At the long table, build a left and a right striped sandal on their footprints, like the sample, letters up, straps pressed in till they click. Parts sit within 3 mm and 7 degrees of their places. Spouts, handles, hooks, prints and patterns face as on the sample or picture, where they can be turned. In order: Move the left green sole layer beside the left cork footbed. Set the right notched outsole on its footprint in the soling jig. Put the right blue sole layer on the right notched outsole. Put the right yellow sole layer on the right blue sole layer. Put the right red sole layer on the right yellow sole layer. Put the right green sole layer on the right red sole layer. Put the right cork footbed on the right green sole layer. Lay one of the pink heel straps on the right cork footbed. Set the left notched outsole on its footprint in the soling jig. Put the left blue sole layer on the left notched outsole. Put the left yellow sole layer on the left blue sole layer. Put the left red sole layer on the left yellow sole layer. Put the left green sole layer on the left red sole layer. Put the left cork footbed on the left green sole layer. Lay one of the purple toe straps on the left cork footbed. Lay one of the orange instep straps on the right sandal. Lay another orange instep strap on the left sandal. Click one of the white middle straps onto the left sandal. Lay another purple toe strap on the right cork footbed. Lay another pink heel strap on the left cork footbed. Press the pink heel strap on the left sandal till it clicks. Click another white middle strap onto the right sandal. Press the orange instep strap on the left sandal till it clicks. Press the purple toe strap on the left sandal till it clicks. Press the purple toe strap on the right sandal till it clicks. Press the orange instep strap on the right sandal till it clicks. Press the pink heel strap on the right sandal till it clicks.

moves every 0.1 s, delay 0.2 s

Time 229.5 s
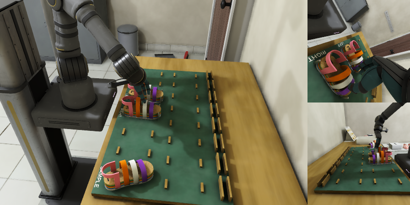C538 R493637437526596497509501600032t513517604i518562605m503562605e428553454

R499497518501499505500t500510500i500494500m500495500
R498497522501499506500t500503500i500495500m500495500
R498497525501499507500t500503500
R497497527501500508500t500503499i500496499m501498500
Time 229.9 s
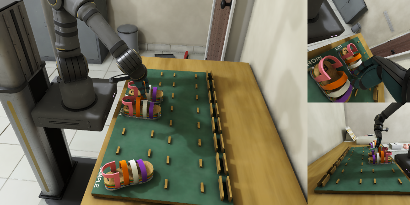C538 R492636441522598498509501600013t513526605i518551606m503552605e428553456

R497498529501500509500t501512496i500491497m501496498
R497498529501500509500t500501500i500499500m500499500
R497499528501499508500t501506498i500496499m500497499
R498499526501499508500t501510496i499494497m500496498
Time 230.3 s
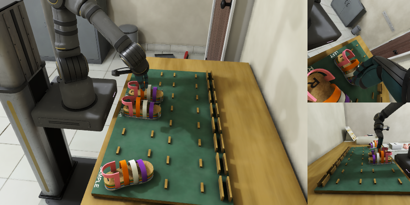C538 R491636451512599499509500600000t513533603i518544604m504548604e426553460

R498500523501499507500t500497501i500502500m500501500
R498500520501500506500i500505501m500503501
R498500517501500505500
R499501514501500504500
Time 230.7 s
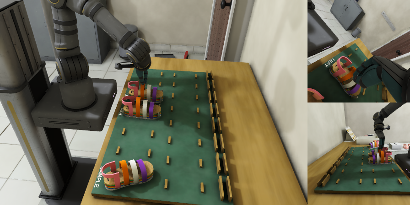C538 R490636458505600499508500600000t513534603i517545604m504547604e426553461

R499501512500500504500
R500501508
R500502505
R500506502
